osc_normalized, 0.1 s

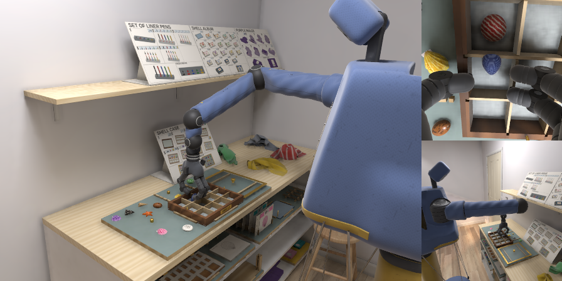R 719 -54 58, 1 0 -100, -99 12 0, 40, tips 0 -33 159, 15 31 160, -15 30 160. Base. Camera -80 1105 772, 50 -81 -30, -85 -53 3

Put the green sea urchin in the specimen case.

[0.011, -0.011, 0.015, 0.000, 0.000, 0.000, 0.47, 0.000, 0.006, 0.000, 0.000, 0.000, 0.000, 0.000, 0.000, 0.000, 0.000, 0.000, 0.000]
